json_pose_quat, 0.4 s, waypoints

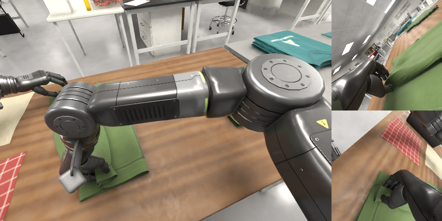R 291 219 36, 12 -26 -96, -40 87 -29, 20, tips 15 30 124, 21 65 125, 4 65 125, -12 65 122, -27 67 109. L 580 519 41, 42 -25 -87, -62 62 -48, 18, tips 15 -30 125, 21 -63 125, 4 -63 125, -13 -64 122, -28 -66 109. Base. Head 9 36. Camera 189 17 421, 66 12 -74, 14 -99 -3
{"right": {"position": [0.291, 0.219, 0.036], "rotation": [0.032, -0.214, 0.966, -0.141], "gripper": 0.020, "thumb": [0.015, 0.030, 0.124], "index": [0.021, 0.065, 0.125], "middle": [0.004, 0.065, 0.125], "ring": [-0.012, 0.065, 0.122], "little": [-0.027, 0.067, 0.109]}, "left": {"position": [0.580, 0.519, 0.041], "rotation": [0.148, -0.382, 0.889, -0.204], "gripper": 0.018, "thumb": [0.015, -0.030, 0.125], "index": [0.021, -0.063, 0.125], "middle": [0.004, -0.063, 0.125], "ring": [-0.013, -0.064, 0.122], "little": [-0.028, -0.066, 0.109]}, "base": [0.000, 0.000, 0.000], "head": [0.149, 0.621]}

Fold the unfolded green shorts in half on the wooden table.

{"right": {"position": [0.274, 0.250, 0.031], "rotation": [0.011, -0.214, 0.975, -0.051], "gripper": 0.022, "thumb": [0.015, 0.029, 0.124], "middle": [0.004, 0.066, 0.125], "ring": [-0.012, 0.066, 0.122], "little": [-0.027, 0.068, 0.109]}, "left": {"position": [0.567, 0.540, 0.063], "rotation": [0.121, -0.384, 0.905, -0.134], "gripper": 0.019, "thumb": [0.015, -0.030, 0.124], "middle": [0.004, -0.064, 0.125], "ring": [-0.012, -0.064, 0.121], "little": [-0.027, -0.065, 0.109]}, "head": [0.147, 0.620]}
